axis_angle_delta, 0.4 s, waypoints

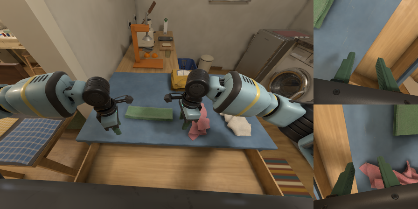R 454 -102 919, -4 4 -100, 99 13 -4, 44. L 417 189 907, -3 -5 -100, -94 -34 4, 40. Base. Head 3 48. Camera 182 4 1333, 67 3 -74, 5 -100 0

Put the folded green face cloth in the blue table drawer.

right position: 3.2 1.2 -1.2; rotation: 0.04 0.09 -0.99 28.0
left position: 4.5 0.3 -0.7; rotation: -0.09 0.09 0.99 19.2
